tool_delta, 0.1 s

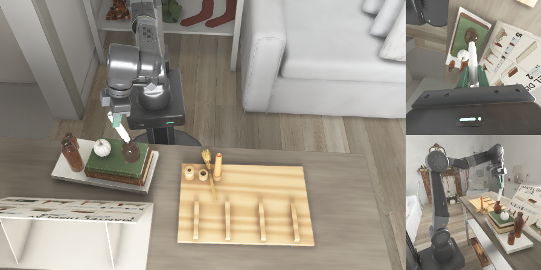R -240 886 682, -23 97 -9, 33 -1 -94, 18. Base. Camera 1204, 1 81 58, 100 -2 0

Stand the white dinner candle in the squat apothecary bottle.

R500500504500500500491
